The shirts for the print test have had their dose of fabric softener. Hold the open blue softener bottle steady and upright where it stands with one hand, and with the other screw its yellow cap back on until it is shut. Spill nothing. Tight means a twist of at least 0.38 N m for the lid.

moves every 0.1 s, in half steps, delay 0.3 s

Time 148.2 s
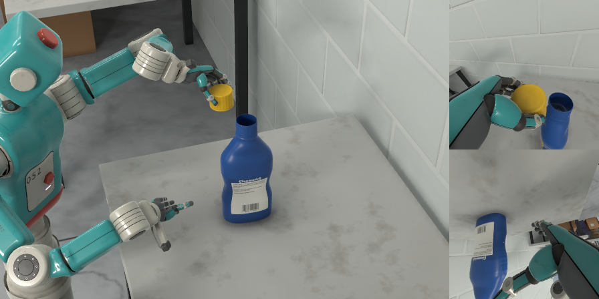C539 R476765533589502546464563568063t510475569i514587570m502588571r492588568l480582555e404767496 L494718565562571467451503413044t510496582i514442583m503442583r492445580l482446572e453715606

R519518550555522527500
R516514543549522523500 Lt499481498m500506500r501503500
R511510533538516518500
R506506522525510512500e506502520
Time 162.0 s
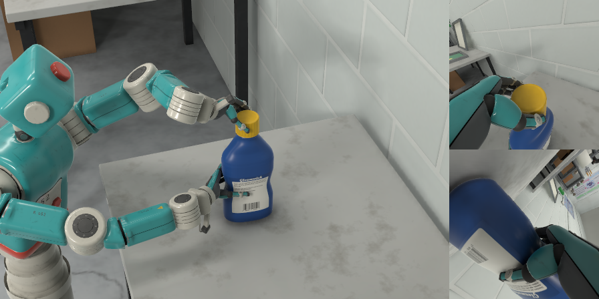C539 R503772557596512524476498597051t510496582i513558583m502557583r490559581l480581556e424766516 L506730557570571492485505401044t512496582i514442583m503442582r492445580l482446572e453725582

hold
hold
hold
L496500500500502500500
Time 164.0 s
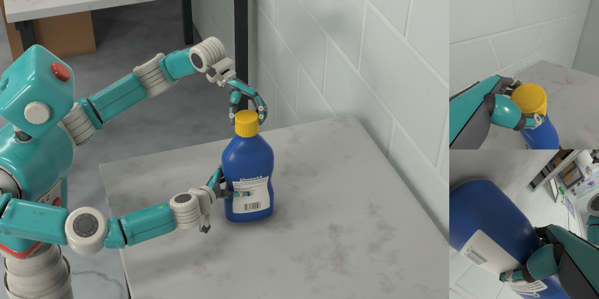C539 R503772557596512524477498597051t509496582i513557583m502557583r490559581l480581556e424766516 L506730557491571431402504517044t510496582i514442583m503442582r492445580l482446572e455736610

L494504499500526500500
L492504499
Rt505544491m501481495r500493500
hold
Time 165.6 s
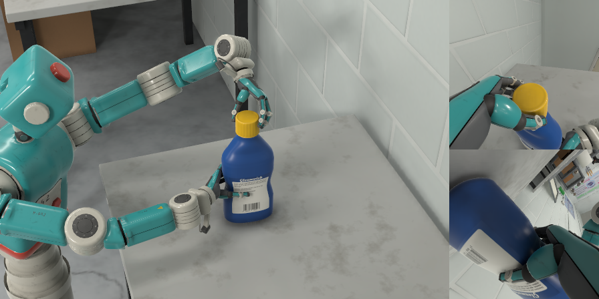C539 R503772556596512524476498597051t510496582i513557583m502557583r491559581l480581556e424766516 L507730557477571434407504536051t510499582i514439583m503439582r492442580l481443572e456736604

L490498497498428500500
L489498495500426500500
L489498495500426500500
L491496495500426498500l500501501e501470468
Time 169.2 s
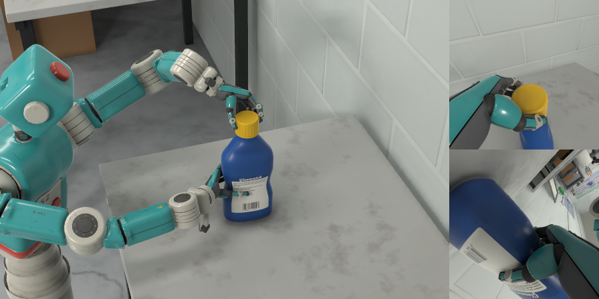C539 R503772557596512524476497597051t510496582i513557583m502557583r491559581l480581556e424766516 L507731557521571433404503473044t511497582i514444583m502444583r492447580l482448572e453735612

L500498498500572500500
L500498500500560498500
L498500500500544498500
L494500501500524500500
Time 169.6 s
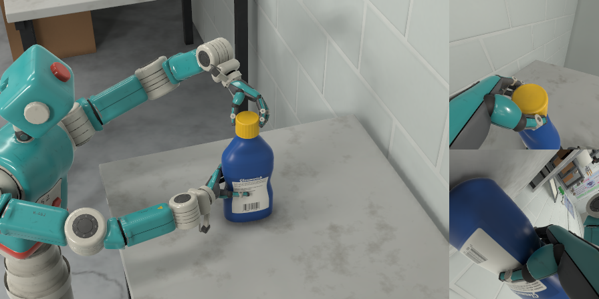C539 R503772557596512524476497597051t510496582i513557583m502557583r491559581l480581556e424766515 L507731557484571431403503526044t511498582i514444583m502444583r492447580l482448572e456737607

hold
L494500501t498476497r500503500
hold
Lt498482498i499510499m500505499r500502500
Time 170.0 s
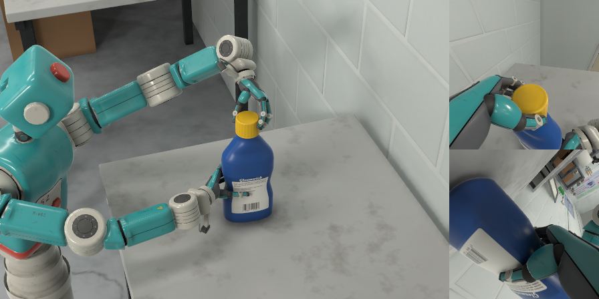C539 R503772557596512524476497597051t509496582i513557583m502557583r491559581l480581556e424766515 L507731557470570435411503545044t511498582i514444583m502444583r492447580l482448572e457734599

Lt500494500i500503500m500502500r500501500
L494500501500498500500t501501500i500499500m500499500r500499500l500499500
L494500501500490500500t500503500i500497500m500497500r500497500l500496500
L494500501502482498500t500504500i500495500m500495500r500495500l500495500
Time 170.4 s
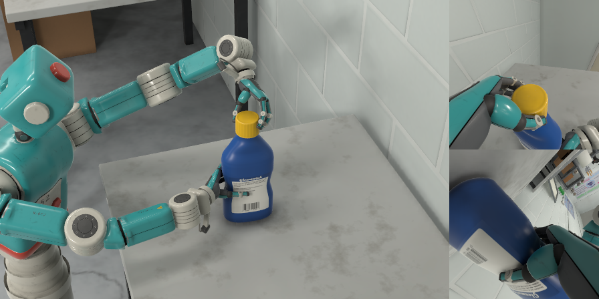C539 R503772557596512524476498597051t509496582i513557583m502557583r491559581l480581556e424766515 L507731557470570435411503545045t511498582i514444583m502444583r492447580l482448572e457734599

L492498501502466500500t499507500i500490500m500491500r500489500l500488497
L490498501500448500500t499504500i500493500r500490500e483506552
L490498501500434500500t499501500r500493500l500494498
L490498501500426500500m500499500
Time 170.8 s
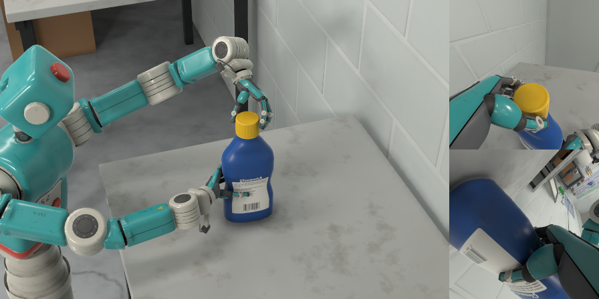C539 R503772557596512524476497597051t510496582i513557583m502557583r491559581l480581556e424766515 L507731557480571433405503532056t511504582i514437583m502438583r492440580l482441571e456736605

L490498497500424500500
L489498495498422498500
L489498495498420498500
L491498495500422500500
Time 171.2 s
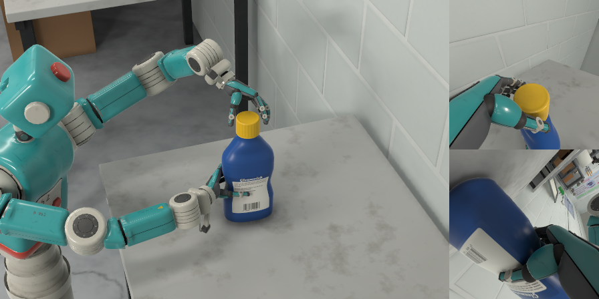C539 R503772557596512524476497597051t510496582i513557583m502557583r491559581l480581556e424766515 L507731557516571432402503481061t510505582i514434583m502433583r492433580l482435569e453735612

L493498495500422500500
L493498495500422500500e505468425
L493498495500422498500
L493498495500424498500
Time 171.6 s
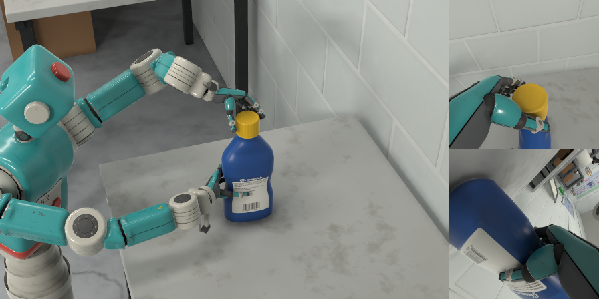C539 R503772557596512524476497597051t510497582i513557583m502557583r491559581l480581556e424766515 L507731557550571451428504431061t510505582i514434583m502433583r492433580l482435569e454729604

L495500494500442500500
L496500496498464500500
L496498500500484500500
L496500500
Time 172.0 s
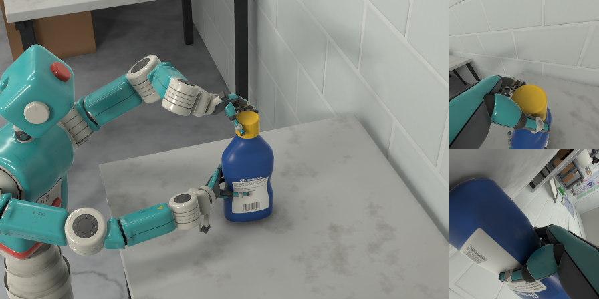C539 R503772557596512524476497597051t510496582i513557583m502557583r491559581l480581556e424766516 L507730557568571483472504404061t510505582i514434583m502433583r492433580l482435569e453725588

L496500500500500500500
hold
Lt500495500i500505500m500505500r500505500l500508503
L496500500500502500500l500512503
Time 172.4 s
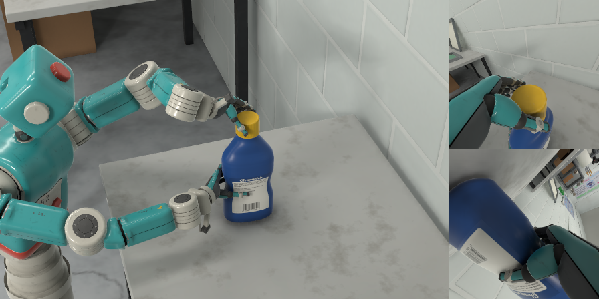C539 R503772557596512524476497597051t510496582i513557583m502557583r491559581l480581556e424766516 L507730557569571488479504402061t510505582i514434583m502433583r492433580l482435569e453725585

L496502500t500495500m500505500r500505500
L496502500500504500500t500495500i500504500m500505500r500505500l500506500
Lt500495500i500504500m500505500r500505500l500504500
L496498500500504500500t500498500i500504500m500505500r500505500l500504500
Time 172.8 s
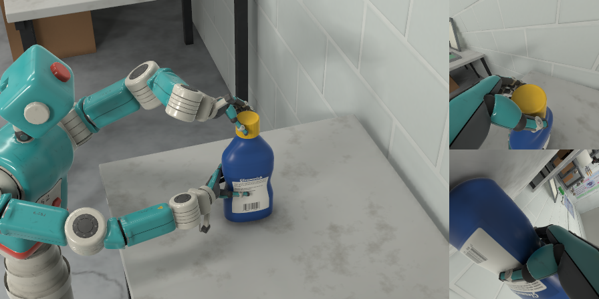C539 R503772557596512524476497597051t510496582i513557583m502557583r491559581l480581556e424766516 L507731557569571487478504402051t510500582i514439583m502438583r492438580l481446572e453725585

Lt500501500i500504500m500502500r500505500l500505500
L496498500500504500500t500488500i500505500m500502500l500495500
L496498500500506500500t502466493i499515499m500508499
L496498498500514498500t505452479i499526495m501514497r501507499
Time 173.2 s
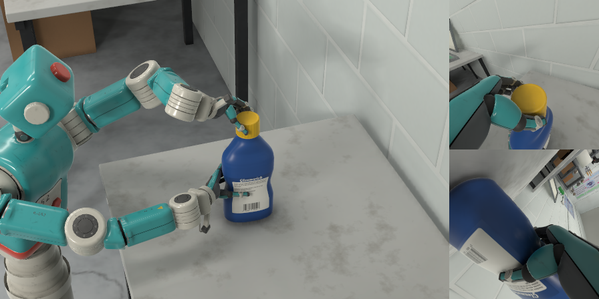C539 R503772557596512524476497597051t510496582i513557583m502557583r491559581l480581556e424766516 L507731557569571485476504403047t510499582i514442583m502442583r492445580l481452572e453725586

L496500500500524498500t506451474i499529492m501516496r501509499
L498500504500536500500t506451473i500531491m501518495l501502500
L499500506500548500500e499506552
L498498504500554500500t505451472i498529491m501517496
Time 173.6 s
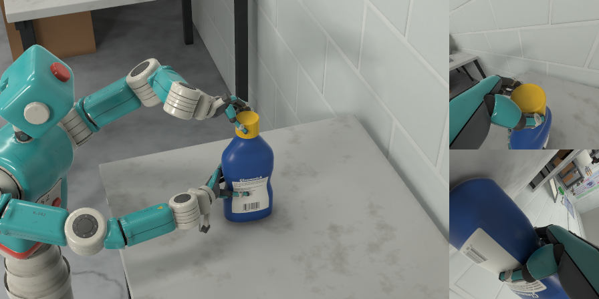C539 R503772557596512524476497597051t510496582i513557583m502557583r491559581l480581556e424766516 L506731556567571478466504406042t511495582i513443583m502442583r491445580l481445572e454726590

L498498504500556500500t505450471i493526492r500508499
L500498500500554500500
L498498500500554498500
L498498502500554498500
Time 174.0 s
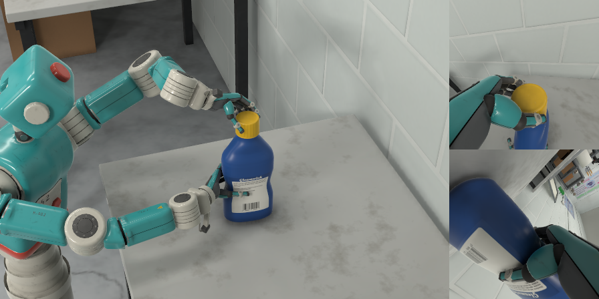C539 R503772557596512524476498597051t510496582i513557583m502557583r491559581l480581556e424766516 L507731557555571456434504425041t512496583i515445583m502444582r491447580l482447572e453728602

L498500502500556500500
L498500500498556502500t503451472r502508499
L500500500498552502500
R492498499500500500500 L496498498500484498500
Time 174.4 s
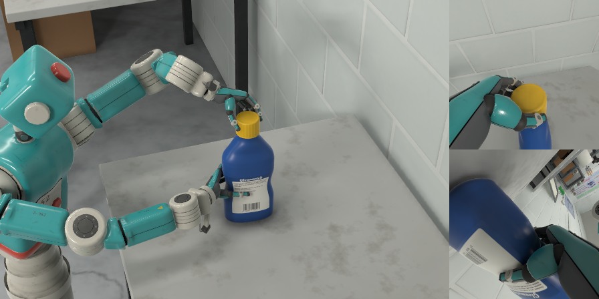C539 R503772557596512523477497597051t509496582i513557583m502557584r491559581l480581556e424766515 L507731557534571438410505456041t513495582i515445583m502444582r490447580l482447572e453733610

R492498499
R492498499 L494498497500484500500
hold
L496500502
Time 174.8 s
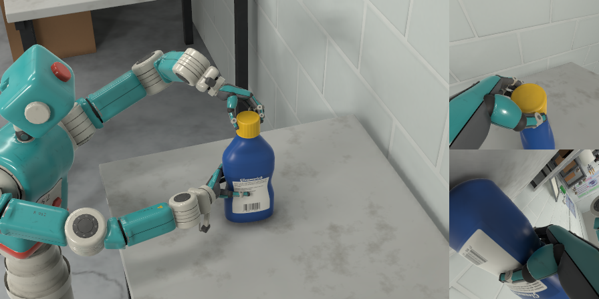C539 R503772556597512522478498597051t509496582i514557583m502557584r491559581l480581556e424766515 L507731556533571437409505459041t511496582i515445583m502444582r491447580l482447572e453733610

L496500500500504500500
L496500500500518500500
L498500500500532500500
L498500500500536500500t503451473i498528491r502509499
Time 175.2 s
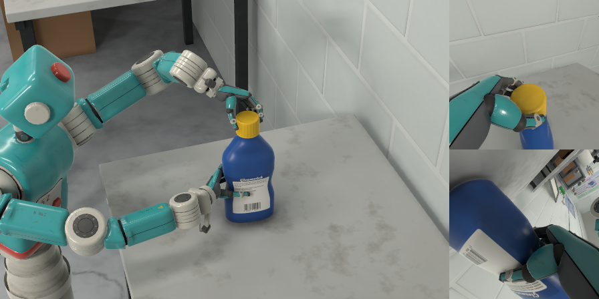C539 R503772557597512523477498597051t509496582i514557583m502557584r491559581l480581556e424766515 L507731557531571437408504460041t511496582i516445583m502444582r491446580l482447572e453734611

L498500500500538500500
L498500498498538500500
Rt505545491i500473493r500494500 L498498498498534500500
L496498498498524500500
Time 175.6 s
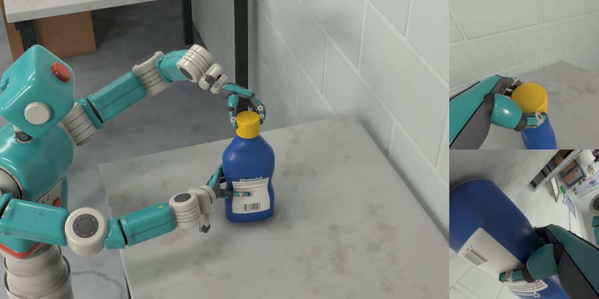C539 R504772556597512522478498598051t509496582i514557583m502557584r491559581l480581556e424766515 L507731557515572432402505483041t514496582i516445583m502444582r491448580l482447572e453736612

L494500499498516500500
L494500501500510502500t499450472
L494500501500510502500
L494500499498510502500
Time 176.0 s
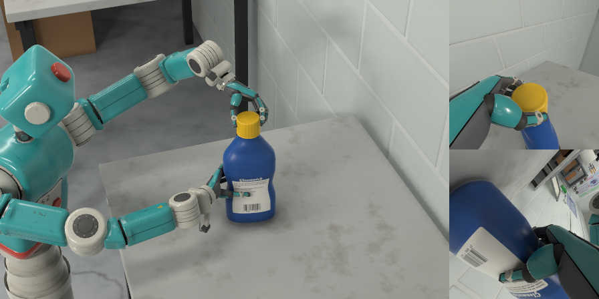C539 R504772556597512521479498598051t509495582i514556583m502556584r491558581l480581556e424766515 L507731557505571430400506498041t515495582i517445583m502444582r492447580l482447572e454737612

L496500498498510502500
Lt498451472m502515497r502508499
hold
Rt507545491
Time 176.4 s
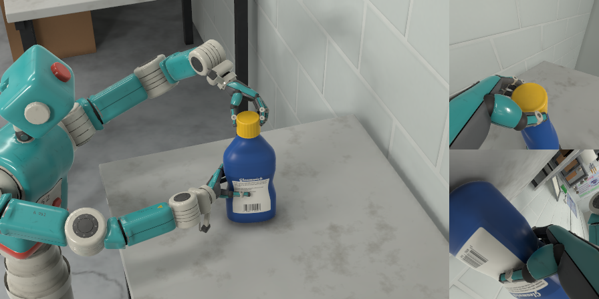C539 R504772556597512521479498598051t509495582i515556583m502556584r491559581l480581556e424766515 L507731557502571430400505502041t514495582i517445583m502444582r492447580l482447572e454737612

hold
R492498499500500500500
hold
L494500499
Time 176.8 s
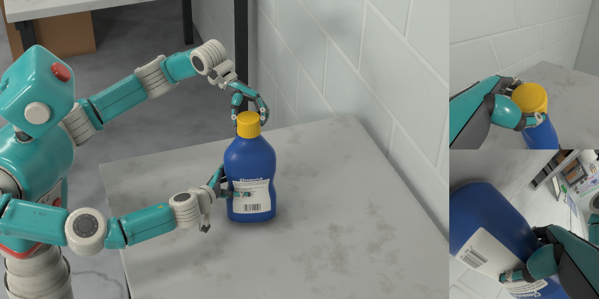C539 R504772556597512521479498598051t509495582i515556583m502556584r491558581l480581556e424766515 L507731557502571430400505503041t513495582i517444583m502443582r492447580l482447572e454737612

L494500499
Rt504533498i498481497m501487497r500496500 Lt500459483i496522496m501512499r501506500
R488498503502492500500t501510502i499494500m500496500r500499500 L494500499500498500500t498488499i498506500m501504500r501502500
R486498503502490500500t500499500i501501500m500501500r500501500l500501499 L494500499500492500500t500502500i501499500m500499500r500499500l500499500
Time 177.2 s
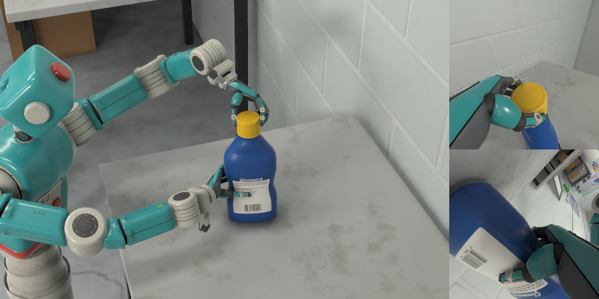C539 R504772556597512519481498598051t509495582i515556583m502556584r491559581l480581556e424766515 L507731557501571430400505503041t512495582i517444583m503443582r492446580l482447572e454737612

Rt500498500i501504500m500504500r500504500 L494500499500488500500t499504500i502498500m500498500r500497500l500496500
Rt501497499i501506500m500507499r500506500 L494500501498488502500t499506499i501496500m500496500r500495500l500494500
Rt502490495i500519494m500523493r500518494 L494500499498490502500t498515497i499487498m500488500r500484500l500487496
R492496499t501483487i500527487m500527489r500524489l500501499e502492502 L494496499500492500500t498511499i498487498m500487500l500489496
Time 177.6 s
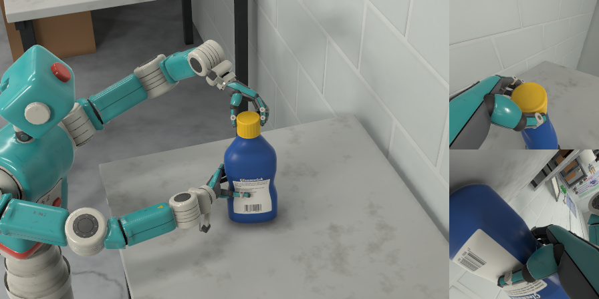C539 R504772557597512523478498597057t508491581i515558583m502558584r491560582l480582555e424766515 L507731557506571430400505497046t513497582i517441583m503441582r492444580l482446572e454737612

R492494499t500487490i499521488m500519490r501518490 L494488503t498505499i496491497m500493500r500492500
R490494497t500494493i499511492m500510492r501509494 L495478509t499499500i496498498m500499500l500497498
R483496496t500499498r500505496 L496460517i498503501m500502500
R471496493 L496444524i500502501
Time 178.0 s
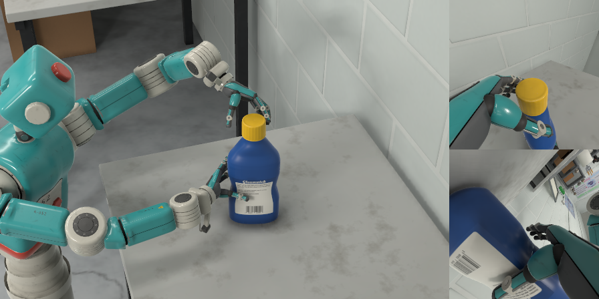C539 R503772557596512523477497597063t510476571i515584573m502584575r491583573l480583554e424765515 L507730557510571430401505491063t511510581i515426580m503428582r492429580l482433568e454736612

R451496489e484496437 L495438533t499500500l499498499
R434496484 L495440535i501500500
R426494483 L495446533
R426492483 L495456529
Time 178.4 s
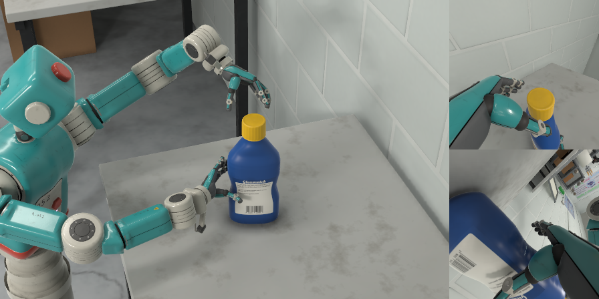C539 R498771555597512523477497597063t510475570i514587570m502588571r492588569l479583554e422765506 L507720562509571430400504491063t510508581i514430582m503430582r492429580l482433569e453732610

R434492486 L496470522t501500501
R445492489 L495482513
R459494492
R473494495 L496498500
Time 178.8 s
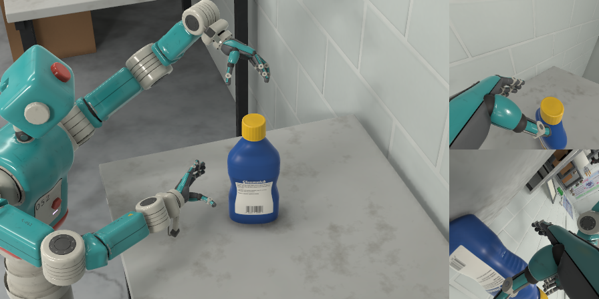C539 R484771552597512523477497597063t510475570i514587570m502588571r492588569l479583554e415760492 L507710568509571430400505491063t509508581i514431582m503430582r492430580l481431568e451726605

hold
hold
hold
hold
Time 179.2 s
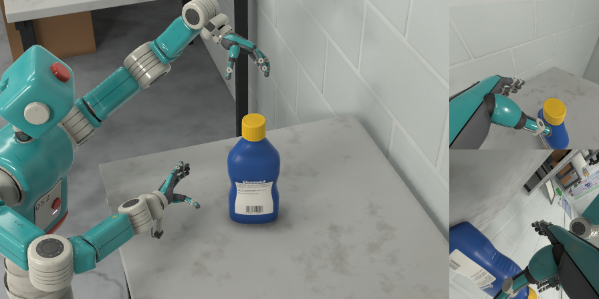C539 R478770551597512523477497597063t510475570i514587570m502588571r492588569l479583554e412758488 L507710569509571430400505491063t510508581i514431582m503430582r492430580l481431568e451725605

hold
hold
hold
hold
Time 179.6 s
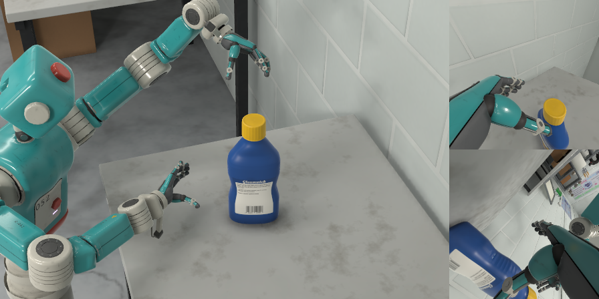C539 R479770551596512523477497597063t510475570i514587570m502588571r492588569l479583554e412758488 L507710569510571430400505491063t510508581i514431582m503430582r492430580l481431568e451725605

hold
hold
hold
hold
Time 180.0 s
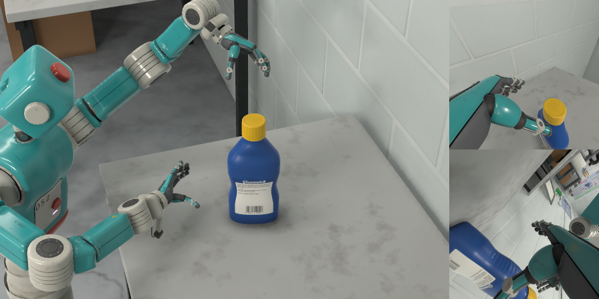C539 R479770551596512523477497597063t510475570i514587570m502588571r492588569l479583554e412758488 L507710569510571430401505491063t510508581i514431582m503430582r492430580l481431568e451725605

hold
hold
hold
hold
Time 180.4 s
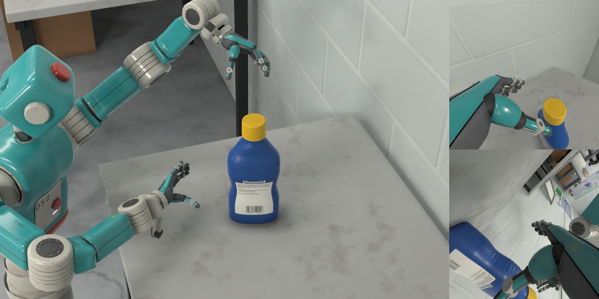C539 R479770551596512523477497597063t510475570i514587570m502588571r492588569l479583554e412758488 L507710569510571430401505491063t510508581i514431582m503430582r492430580l481431568e451725605

hold
hold
hold
hold
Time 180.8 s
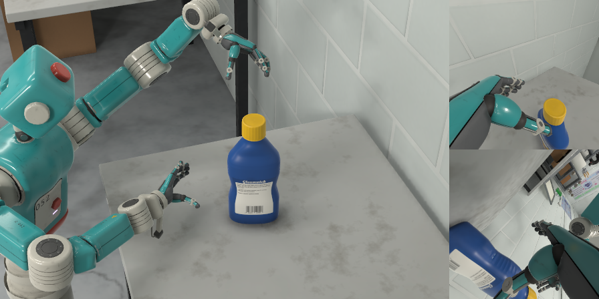C539 R479770551596512523477497597063t510475570i514587570m502588571r492588569l479583554e412758488 L507710569510571430401505491063t510508581i514431582m503430582r492430580l481431568e451725605

done
